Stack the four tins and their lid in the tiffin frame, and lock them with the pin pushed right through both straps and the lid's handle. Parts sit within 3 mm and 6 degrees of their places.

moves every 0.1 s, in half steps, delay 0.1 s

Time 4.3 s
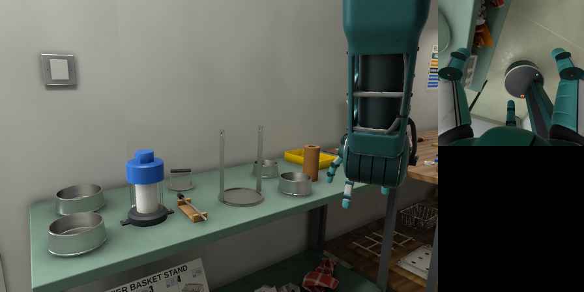C512 R592572442503599510545507411148t500416653i573542653m427542653e563529366

hold
R499490499501500499500
R500476497506502495500
R500458492512504489500
R502442485519506485500
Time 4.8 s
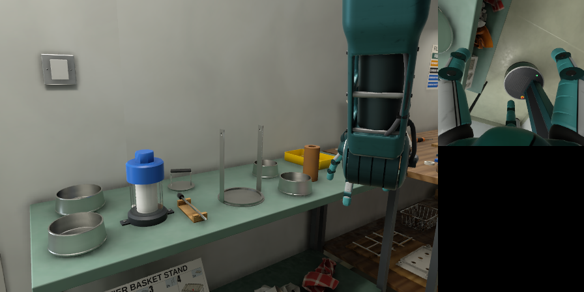C512 R592569442506599512544508411148t500416653i573542653m427542653e563530365

R503436476524506481500
R506438471525506480500
R508446464527506479500
R512452457527506479500
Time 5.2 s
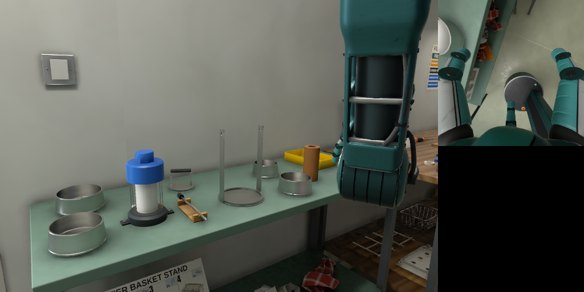C512 R593556437519594528542518411148t500416653i573542653m427542653e558533357

R514460447527506479500
R515468441528506480500
R518476433528506480500
R520480426529508482500
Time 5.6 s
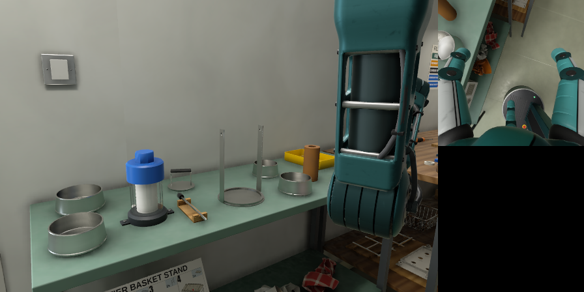C512 R596548427534583545542529414148t500416653i573542653m427542653e550537342

R521482425528510483500
R520486423528510486500
R518490436522508488500
R514494450515506492500
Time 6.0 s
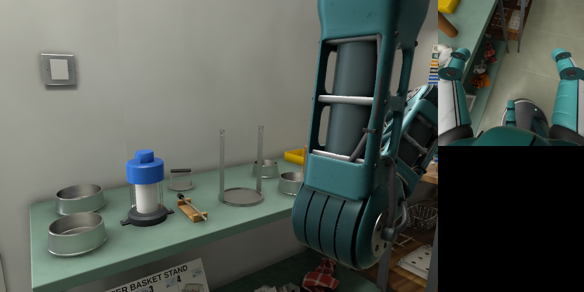C512 R600544412545568557541541419148t500416653i573542653m427542653e535537327

R510498472
R503502489501500499500
R501502499
hold
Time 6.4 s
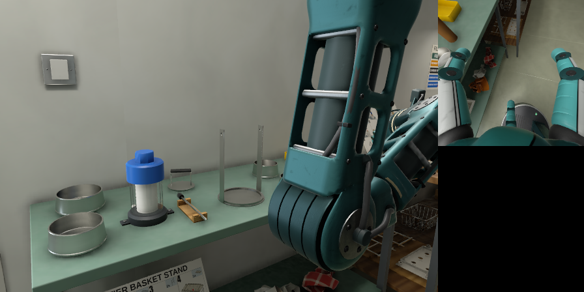C512 R602543407548564560541544420148t500416653i573542653m427542653e528536325

hold
B501500503
B504500511
B509500522
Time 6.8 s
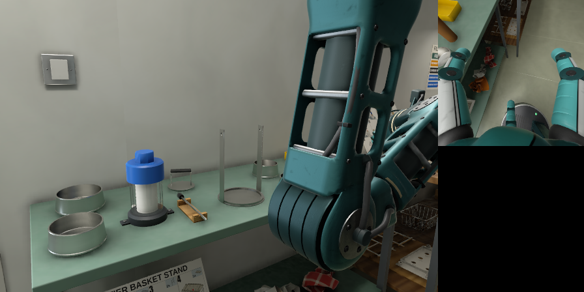C512 R601543407547564560542544420148t500416653i573542653m427542653e528536325

R497500503 B513500534
B517501545
B521501556
B525501564
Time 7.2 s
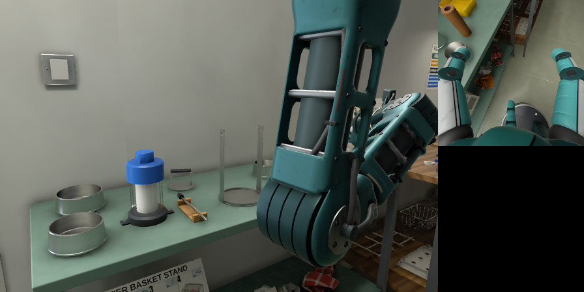C512 R589543416541564565549544425148t500416653i573542653m427542653e525536326

B527502570
R499500501 B529502577
B531502580
R497500500 B532502582
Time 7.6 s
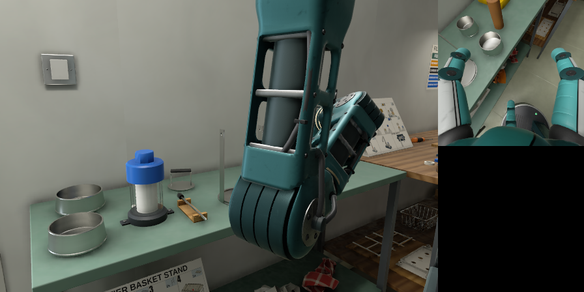C512 R561543430527564572563544436148t500416653i573542653m427542653e517536329

B532503584
B532503584
B531503580
B530502575
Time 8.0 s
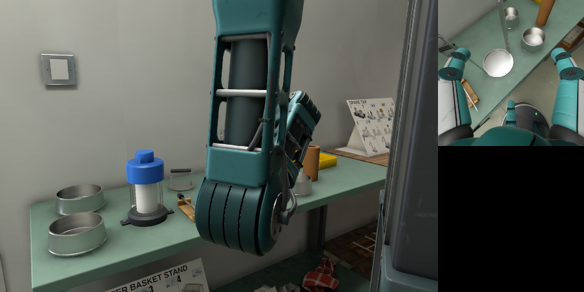C512 R521543439507564576578544455148t500416653i573542653m427542653e505535330

B528502570
B525502564
B521502556
B517501545
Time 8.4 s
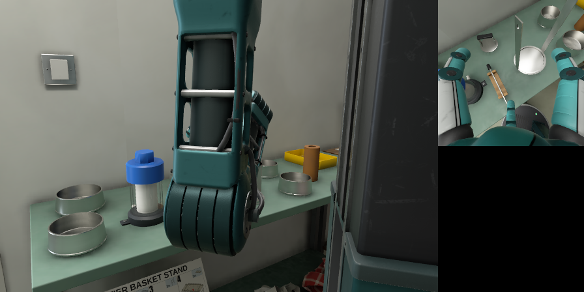C512 R492543438493564576585544471148t500416653i573542653m427542653e497535328

R504498499 B514501534
B510501524
B505501513
R503500503
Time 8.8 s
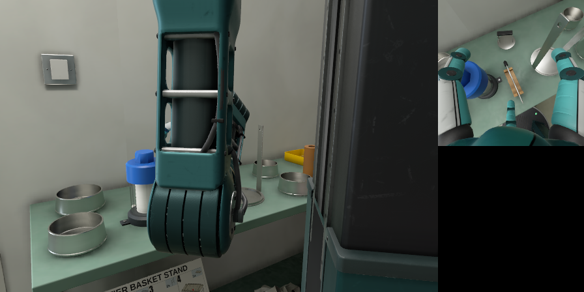C512 R481543437487564576587544477148t500416653i573542653m427542653e494535327

R504500502
hold
hold
hold
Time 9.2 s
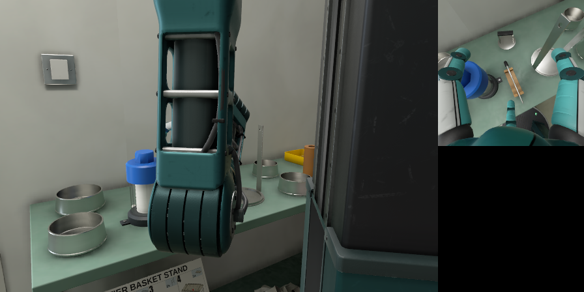C512 R482543437487564576587544477148t500416653i573542653m427542653e494536328

hold
hold
hold
hold
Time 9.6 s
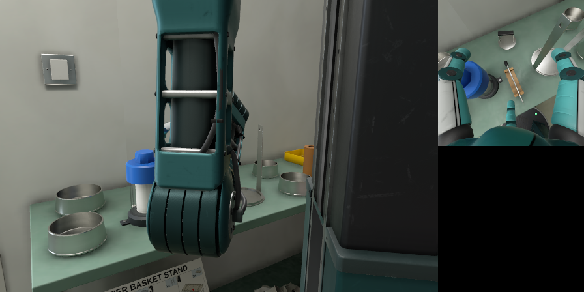C512 R482543437487564576587544477148t500416653i573542653m427542653e494536328

R503486503500498497500t500501501i498499501m502499501
R504472507500498494500t500507502i492495503m508495503
R509460519501496489500t500502501i498499501m502499501
R513456529501494483500t500506502i492495503m508495503
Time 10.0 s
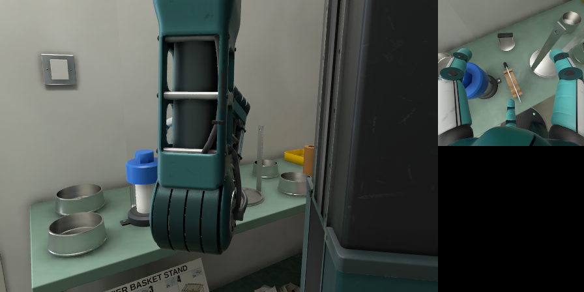C512 R482540438488564576588542478143t500420654i569540654m431540654e494536330

R517464531501496486500t500498498i503502498m497502498
R514478525500498492500t500502500i498499500m502499500
R506490513t500507501i491495502m509495502
Rt500498499i503502498m497502498
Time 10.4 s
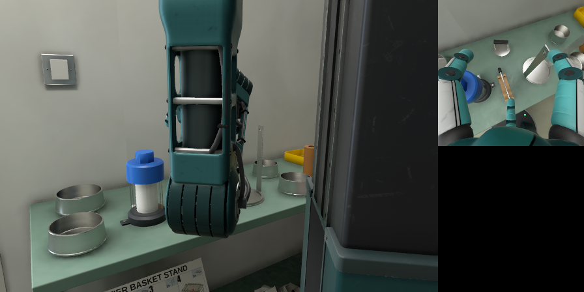C512 R485533443492565576592534481136t500423654i565538655m435538655e496537342

hold
hold
hold
R501500501
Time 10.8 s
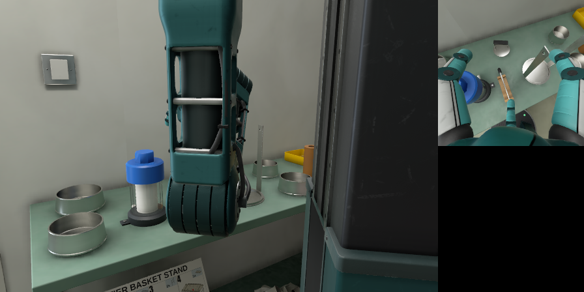C512 R485533443492565576592534481146t500418653i570541652m430541652e496537342

hold
hold
R490482501499498501500
R480464505494498503500
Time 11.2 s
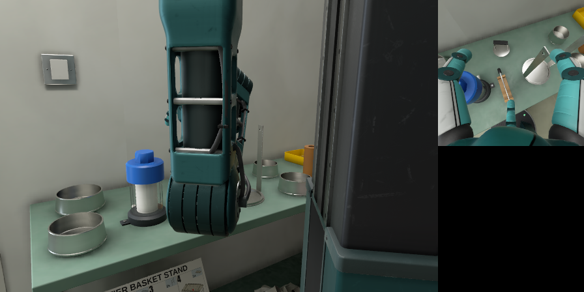C512 R485533443491565575592534481147t500418652i571541652m429541652e496537342

R454446512488498505500
R430444517480498505500
R407454519473498506500
R393472518466500504500
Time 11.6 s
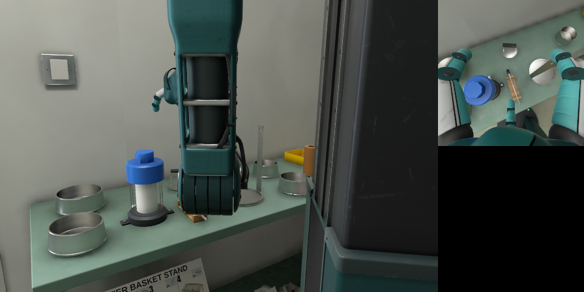C512 R472522446488574566591534478147t500418652i571541652m429541652e496536361

R387494515463502504500
R386510514462504502500
R389526511462506499500
R392534511463506498500
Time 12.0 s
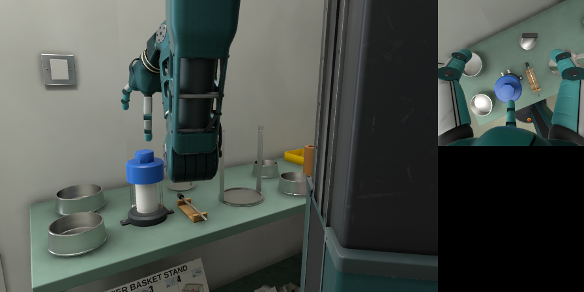C512 R451523449488587548590529468147t500418652i571541652m429541652e488531376

R395544511466504498500
R397552511469504498500
R402558510470504497500
R405564508472504496500
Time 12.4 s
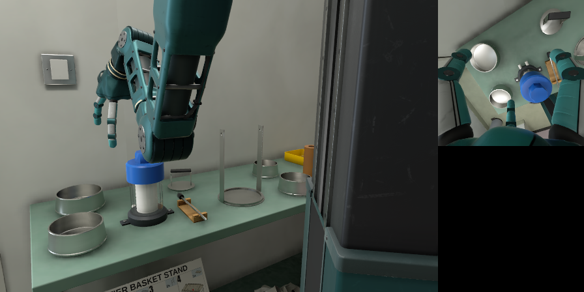C512 R427534450493597523589517458147t500418652i571541652m429541652e473523386

R410572508476504494500
R415578507480502496500
R420584507483502496500
R427588506486502496500
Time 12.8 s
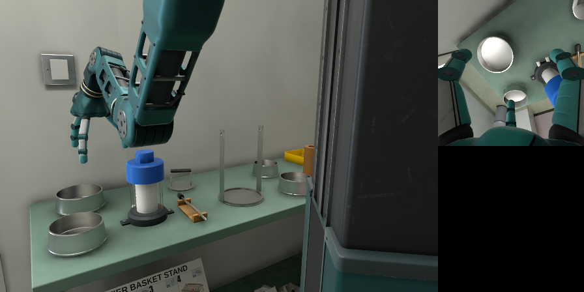C512 R411547451497600508589507455147t500418652i571541652m429541652e466518389

R439592504489500497500
R453592505493500498500
R473576503497500500500
R489554502499500501500
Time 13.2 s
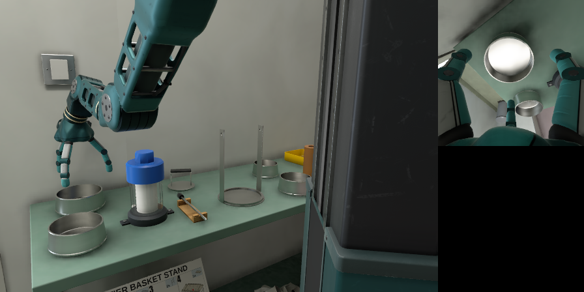C512 R399565452501600500589499454147t500418652i571541652m429541652e458512393

R497528503
hold
hold
R501502499
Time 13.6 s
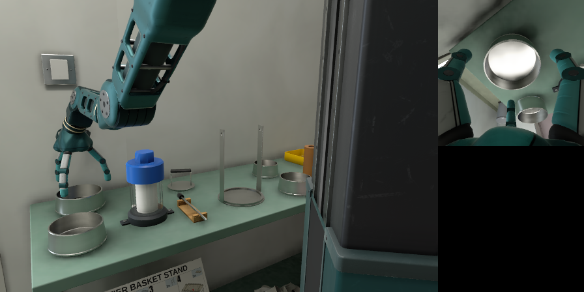C512 R398570452500600499589500454147t500418652i571541652m429541652e456510394

R501504499t500504500i497498500m503498500
R501512499t500503501i497498501m503498501
R500520500t500506502i492496503m508496503
R500530500t500503500i498499500m502499500
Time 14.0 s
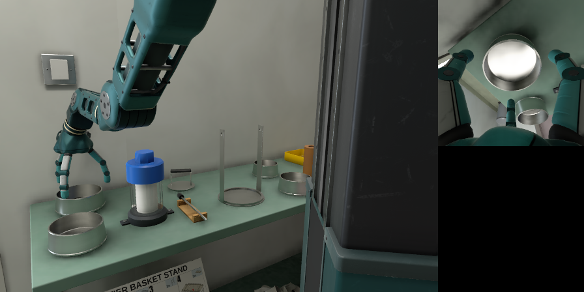C512 R399572452500600500589500454139t500422653i567539653m433539653e457510393

R500534500t500502500i496498501m504498501
R501534499t500504500i493496501m507496501
R500526500t500498499i502501499m498501499
R500514500t500502500i498499500m502499500
